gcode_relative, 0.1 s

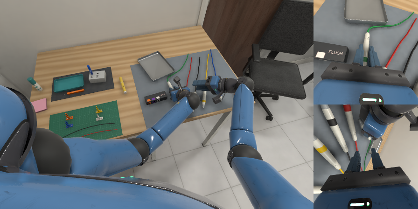R 664 -6 89, 19 82 -54, -17 57 80, 34. L 648 114 21, 62 49 -61, 62 -78 0, 17. Camera 95 22 752, 50 17 -85, 32 -95 0

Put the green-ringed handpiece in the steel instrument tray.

T2 G91 G1 X-0.9 Y0.2 Z4.1 A-0.4 B-0.2 C-0.5 S0.5
